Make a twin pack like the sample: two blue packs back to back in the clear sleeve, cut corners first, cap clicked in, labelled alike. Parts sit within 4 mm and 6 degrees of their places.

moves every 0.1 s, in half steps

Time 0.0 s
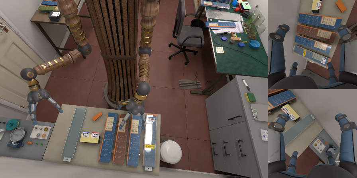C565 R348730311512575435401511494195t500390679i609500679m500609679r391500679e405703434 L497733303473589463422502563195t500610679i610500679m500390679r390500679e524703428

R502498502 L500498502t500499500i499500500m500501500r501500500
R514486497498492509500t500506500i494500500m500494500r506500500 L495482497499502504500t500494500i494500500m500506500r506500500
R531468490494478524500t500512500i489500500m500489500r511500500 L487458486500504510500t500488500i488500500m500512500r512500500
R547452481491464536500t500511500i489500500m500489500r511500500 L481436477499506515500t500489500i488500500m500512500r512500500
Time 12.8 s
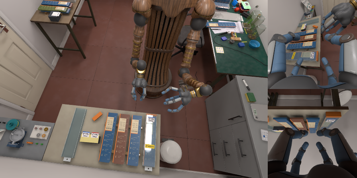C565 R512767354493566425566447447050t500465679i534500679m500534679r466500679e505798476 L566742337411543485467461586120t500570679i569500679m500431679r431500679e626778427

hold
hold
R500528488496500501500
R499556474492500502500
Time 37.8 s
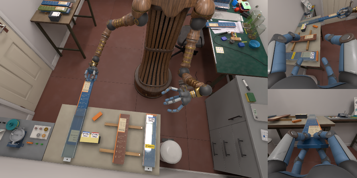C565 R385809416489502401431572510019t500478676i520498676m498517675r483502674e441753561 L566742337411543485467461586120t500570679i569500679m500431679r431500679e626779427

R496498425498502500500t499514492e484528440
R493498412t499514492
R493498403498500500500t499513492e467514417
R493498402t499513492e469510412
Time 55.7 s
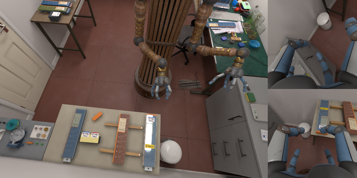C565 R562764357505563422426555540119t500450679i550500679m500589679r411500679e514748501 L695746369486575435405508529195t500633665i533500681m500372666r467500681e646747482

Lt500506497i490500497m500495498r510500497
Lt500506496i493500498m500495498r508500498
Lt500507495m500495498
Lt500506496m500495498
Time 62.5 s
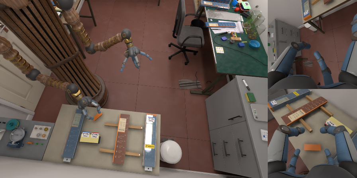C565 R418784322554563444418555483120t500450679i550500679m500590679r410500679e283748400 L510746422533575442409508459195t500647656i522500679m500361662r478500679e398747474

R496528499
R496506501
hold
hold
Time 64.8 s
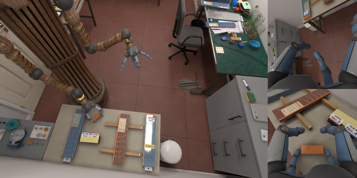C565 R421799319553563444418555484119t500450679i550500679m500589679r416500679e289748402 L510746422533575442409508459195t500647656i522500679m500361662r478500679e398747474

Rm500484501r515500501
Rm500486501r515500500
Rm499490500r515502499
Rm497493500r514504499
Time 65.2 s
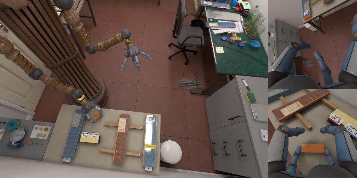C565 R421800319553563444418555484110t500450679i550500679m504580680r428496680e288748402 L510746422533575442409508459195t500647656i522500679m500361662r478500679e398747474

Rr509506500
Rm495492500r505506500
R498498500
Rm496491500r505506500
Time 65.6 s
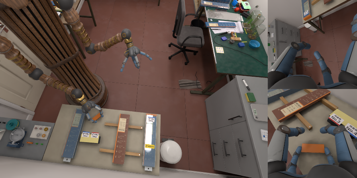C565 R421800319554563444418555484111t500450679i550500679m504581680r428496680e288748402 L510746422533575442409508459195t500647656i522500679m500361662r478500679e398747474

hold
hold
R491474508
R486450513
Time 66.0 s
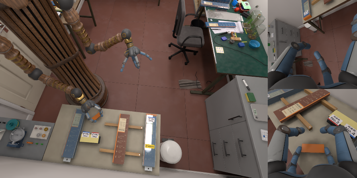C565 R420796320554563444418555484110t500450679i550500679m504580680r427497680e287748402 L510746422533575442409508459195t500647656i522500679m500361662r478500679e398747474

R487440515497498505500
R489436518491494514500 L493498497
R489436529481486530500 L475502476502504500500
R490444541474478544500 L456508454506506501500
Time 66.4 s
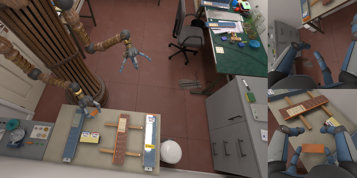C565 R417782325548566441412539472110t500450679i550500679m504580680r427497680e286748402 L506747418532576443408508461195t500647656i522500679m500361661r478500679e397747474

R487470549472474554500 L441510436509508502500
R482498552471472559500 L431512428509510502500
R478514555471468561500 L426512425508512500500
R476522556475468562500 L426514423509512502500
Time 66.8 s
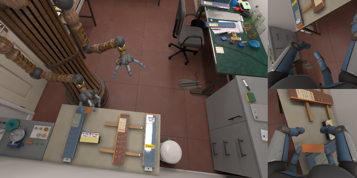C565 R413783337531570436415490448110t500450679i550500679m504580680r427497680e289748404 L491750402526580446406510468195t500647656i522500679m500361661r478500679e391748476

R472524554479466561500 L428514422509510502500
R470526553483464560500 L428512424509510502500
R465528550486464562500 L426512425509512502500
R463528550488462563500 L426514423509512502500
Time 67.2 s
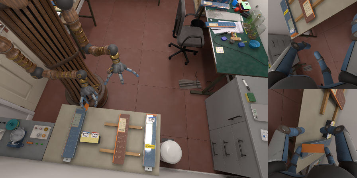C565 R406789348516573433447449432110t500450679i550500679m504580680r427497680e291748405 L475754385521584450403510477195t500647656i522500679m500361661r478500679e389748475

R459528551492462563500 L428514422509512502500
R452530548496462562500 L428512424509512502500
R448530547497460560500 L428512424509512502500
R444530548499458559500e485500487 L428514422509512502500
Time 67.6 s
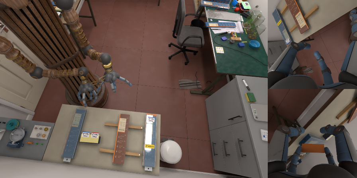C565 R395795359503574433497433426110t500450679i550500679m504580680r427497680e289748405 L459757368515588455401510486195t500647656i522500679m500361661r478500679e390748470

R439534544503456558500 L426514423509512502500
R433542544504452564500 L428512422509510502500
R444546527502460553500 L428512424509510502500
R460552512500466543500 L428514424509512502500
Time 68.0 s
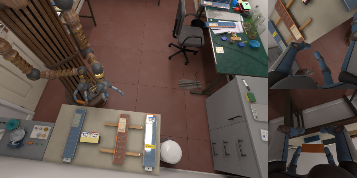C565 R383805366494574434547444432110t500450679i550500679m504580680r427497680e284748401 L443761351511591460401509495195t500647656i522500679m500361661r478500679e393746461

R471556499498470533500 L428514424509512502500
R478552494496476523500 L428514424509512502500
R487532494498488513500 L427514427509510502500
L423514429507510503500
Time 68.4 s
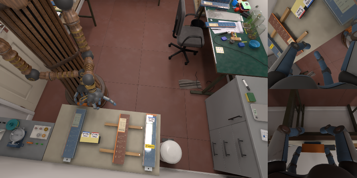C565 R379814365492572431565451442110t500450679i550500679m504580680r427497680e282748400 L427765334506594467400508503195t500647656i522500679m500361661r478500679e395743449

L422516434507512503500
L420518436509512502500
L417518439509512502500
L414520445507512503500
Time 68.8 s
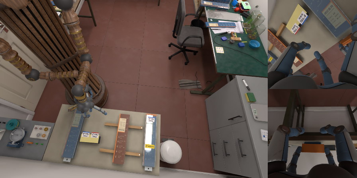C565 R379814365492572431564451441110t500450679i550500679m504580680r427497680e282748400 L411769321503596473401506512195t500647656i522500679m500361661r478500679e395739437

L411522452507512503500
L408522457509512502500
L407524461509510502500
L407528463507510503500
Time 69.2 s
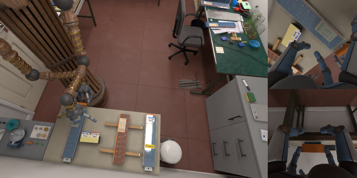C565 R379814365492572432564451441110t500450679i550500679m504580680r427497680e282748400 L390775311499598480402504520195t500647656i522500679m500361661r478500679e392734426

L412534468507510505500
L423544472507510503500
L448558482502508502500
L472566491500504502500
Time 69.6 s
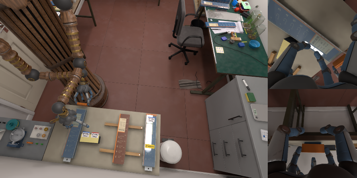C565 R379814365492572432564451441110t500450679i550500679m504580680r427497680e282748400 L373787304497599486404501528195t500647656i522500679m500361661r478500679e388730418

L490568500
L498562502
L503538504
hold
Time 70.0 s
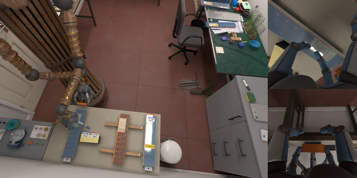C565 R379814365492572432564451441110t500450679i550500679m504580680r427497680e282748400 L372798304496599486404500528195t500647656i522500679m500361661r478500679e387730418

hold
hold
hold
hold
R503498504 L503498504
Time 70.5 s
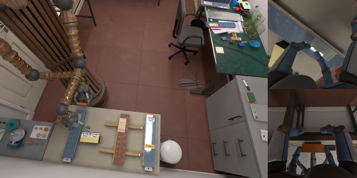C565 R379814365492572432564451441110t500450679i550500679m504580680r427497680e282748400 L372798304496599485404500528195t500647656i522500679m500361661r478500679e387730418

hold
R503500504 L503500504
hold
hold
hold
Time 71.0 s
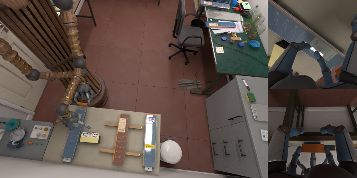C565 R379814365492572432564451441110t500450679i550500679m504580680r427497680e283748400 L373798304496599485404500528195t500647656i522500679m500361661r478500679e387731419

R496508491490494502500
R492516479481488506500
R491520475479488506500
R491518475480490504500
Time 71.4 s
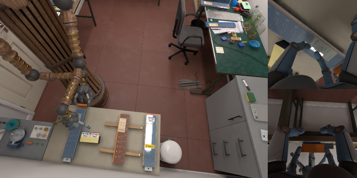C565 R378817361495564424570448451110t500450679i550500679m504580680r427497680e282748400 L373798304496599485404500528195t500647656i522500679m500361661r478500679e387731419

R495510483488492502500
R498502488
R498500488
R497500486
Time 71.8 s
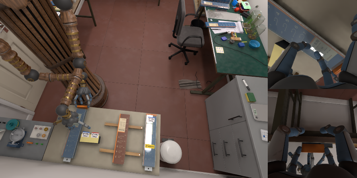C565 R377818357497560420572446456110t500450679i550500679m504580680r427497680e281748399 L373798304496599485404500528195t500647656i522500679m500361661r478500679e387731419

R492498491
R490498500
R490500502
R492500502500502500500
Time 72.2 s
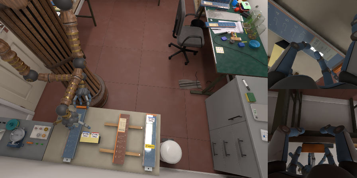C565 R376818355497560420572446456110t500450679i550500679m504580680r427497680e279748397 L373798304496599485404500528195t500647656i522500679m500361661r478500679e387731419

R500500498500508500500
R506500497500514500500
R506506499500510500500
R502510502502504500500
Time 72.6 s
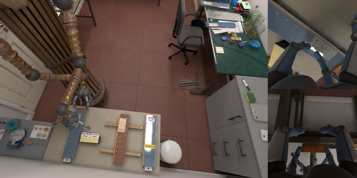C565 R376819354491560421568446451110t500450679i550500679m504580680r427497680e283748400 L373798304496599485404500528195t500647656i522500679m500361661r478500679e387730418

R500500502514500499500
R498490502530500498500
R498486500536500497500
R500484498534500497500
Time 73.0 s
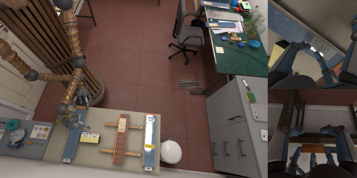C565 R376818356492573433567454442111t500450679i550500679m503580679r426498680e279748398 L373798304496599485404500528195t500647656i522500679m500361661r478500679e387730419

R499490494522500498500
R499496494
R499504496494500501500
R500508498488500502500
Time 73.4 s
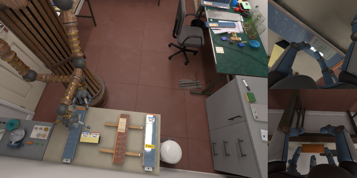C565 R376817354493578438567458439110t500450679i550500679m504580679r426497680e278748398 L373798304496599485404500528195t500647656i522500679m500361661r478500679e387730418

R500504500490500502500
R500502500
hold
hold
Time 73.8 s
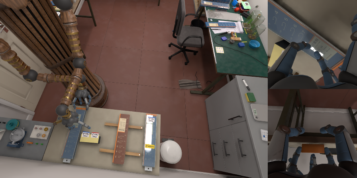C565 R376818354492575434567455441110t500450679i550500679m504580679r426497680e279748398 L373798304496599485404500528195t500647656i522500679m500361661r478500679e387730418

Rm500509500r488500500
Rm500512499r485500499
Rm500515498r484500499
Rm499510499r486501498
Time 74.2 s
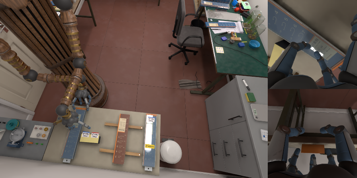C565 R376818354492575435567456441121t500450679i550500679m504591679r413497679e279748398 L373798304496599485404500528195t500647656i522500679m500361661r478500679e387731418

Rm498503500r493502499
Rm497498501r498502500
hold
hold
hold
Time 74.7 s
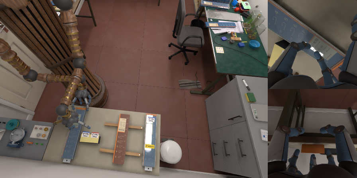C565 R376818354492575435567456441123t500450679i550500679m501593679r407499679e279748398 L373798304496599485404500528195t500647656i522500679m500361661r478500679e387731419

R501472506489500498500 L497512496
R504444509479502498500 L495524493500498500500
R506432509475502499500 L495526497
R505436503475500499500 L500522500
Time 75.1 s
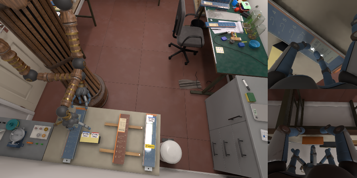C565 R376810355493569428567450445122t500450679i550500679m501592679r408499679e279748398 L372802303496599485404500527195t500647656i522500679m500361661r480500678e387729417

R502460481484500499500 L501526504r495500503
R498488460 L499532504r491499505
R496500450 L499540504r487499506
R497502452498500500500 L499548506i503500503
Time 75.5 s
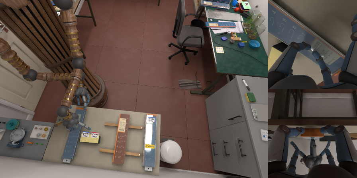C565 R376803347493562422566444450122t500450679i550500679m501592679r408499679e278747398 L372804302496599484404501527195t500647656i519500676m500361661r487500672e386729416

R497502466 L500556510i504499503r486499507
R498500480 L501562514i505499504r486499507
R499498486 L501562518i507498505r486499507
R501500504 L500498500500500500500i508497505r487499507
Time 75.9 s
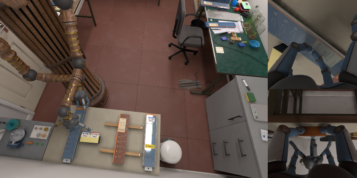C565 R376803342493561421566444450123t500450679i550499678m501592679r408499679e278747398 L372805301496598482404501527195t500647656i514501671m500361661r490499668e386729416

Ri499502501
Li505501504r494501505
Lr497501504
R499498504 Li500503502r498501503
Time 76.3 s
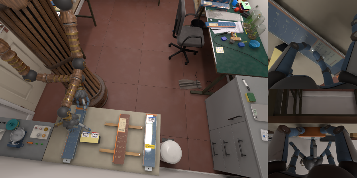C565 R376803343493561421566444450123t500450679i550500679m501592679r408499679e278748398 L372804300496598482404501527195t500647656i520499677m500361661r485500672e386729416

L497504507i500504502r496500504
Ri500499500 L499504506i501505502r495500504
L499502504i502505503r493500505
L499502504i505503503r490500506
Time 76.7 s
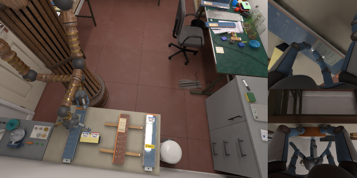C565 R376803343493561421566444450123t500450679i549500679m501592679r408499679e278748398 L372803300496598482404501527195t500647656i520502679m500361661r485500673e386729417

L499500504
L499500506
Li501495498
L501512504i499496498r489500505
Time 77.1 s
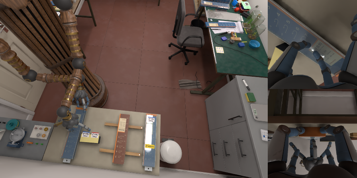C565 R376803343493561421566444450123t500450679i549500679m501592679r408499679e278748398 L372803300496598482404501527195t500647656i524503680m500361661r483500675e386729417

L501522504r487500506
L499532504i499500500r486499506
L499538504r486498506
L499538506r486498507
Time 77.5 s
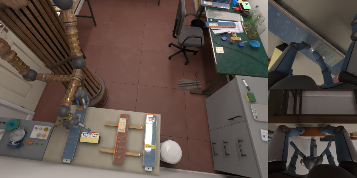C565 R376803343493561421566444450123t500450679i549500679m501592679r408499679e278747398 L372804299496598481404501527195t500647656i521500677m500361661r485500672e386729416

Lr487497506
L500536512i501500502r488498506
Lr489498506
Lm500499499r491500506
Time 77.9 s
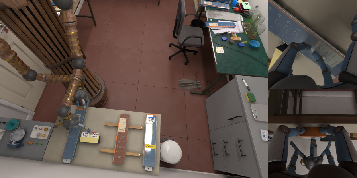C565 R376803343493561421566444450123t500450679i549500679m501592679r408499679e278747398 L372804299495598480404501527195t500647656i519500676m500361661r485499671e386729416

Lr492501505
L501536514506500499500r494502505
Lm500499499r495502504
Lr496503504
Lr497503503
L499534515i501498502
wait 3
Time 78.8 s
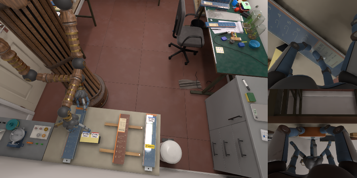C565 R376803343493561421566444450123t500450679i549500679m501592679r408499679e278748398 L372804299495598480404501527195t500647656i518500675m500361661r487501670e386729416

L501534514506492499500
L501534514506482499500
L501534514506480499500
L503534514506480499500
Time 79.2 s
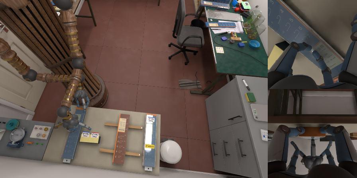C565 R376803343493561421566444450123t500450679i549500679m501592679r408499679e278748398 L372804299497598479401501517195t500647656i517501674m500361661r488502670e386729416

R501500494 L503536514
R500500488502502500500 L501538514506496499500
R500500488
R497500484i500503499
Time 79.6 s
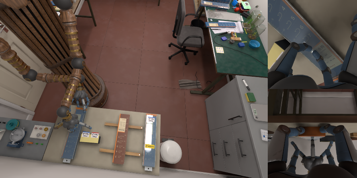C565 R376803342493563422566445449123t500450679i550497679m501592679r408499679e278748398 L373805299498598479401501511195t500647656i514500672m500361661r490503669e385729416

R496502480i499506499
R496502478t500501500i498509499 L501536514
R493502475t500503500i497510500
R493502473t500504500i496510500
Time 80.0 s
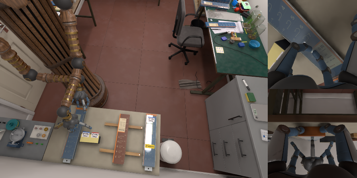C565 R376803341492564424566446448124t500449679i551497678m501592679r408499679e278748398 L373805299498598479401501511195t500647656i514500672m500361661r490503669e385729416

Rt500505500i495511501
Rt500506500i494511502
hold
hold
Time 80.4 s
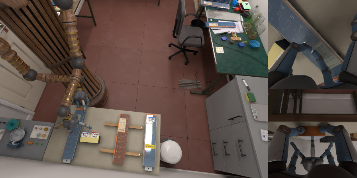C565 R376803341493565424566446448123t500449680i550497680m501592679r408499679e278748398 L373805299498598479401501511195t500647656i514500672m500361661r490503669e385729416

Rt500501499i499504499
Rt500502498i499507498
Rt500502497i501510498
R493502477488502502500t500504497i499510498
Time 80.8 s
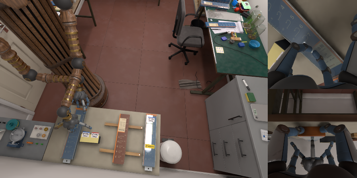C565 R376803340493564424566446448124t500448678i551496677m501592679r408499679e278748398 L373805299498598479401501511195t500647656i513500672m500361661r490503669e385729416

R495502474484502503500t500506498i497510499
R493502473484502501500t500508500i496510501
R493500473486500501500
R493500473488500502500
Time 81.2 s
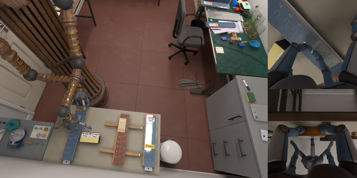C565 R376803339492560420566443451123t500449679i551497678m501592679r408499679e279748398 L373805299498598479401501511195t500647656i514499672m500361661r490503669e385729416

hold
R493500477
hold
hold
R496500501
